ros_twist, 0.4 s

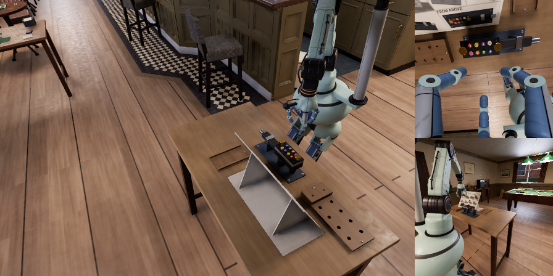R 380 293 253, 1 0 -100, -63 -78 0, 70, tips 0 -43 146, 37 21 147, -37 22 146. Base. Camera 1092 913 1003, -30 -68 -67, -88 47 -8

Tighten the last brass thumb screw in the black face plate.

twist: {linear: {x: -0.013, y: 0.014, z: 0.018}, angular: {x: 0.00, y: 0.00, z: 0.00}}
gripper: {position: 0.070}
thumb: {thumb_x: 0.000, thumb_y: 0.000, thumb_z: 0.000}
index: {index_x: 0.000, index_y: 0.000, index_z: 0.000}
middle: {middle_x: 0.000, middle_y: 0.000, middle_z: 0.000}
cmd_vel: {linear: {x: 0.000, y: 0.000}, angular: {z: 0.000}}
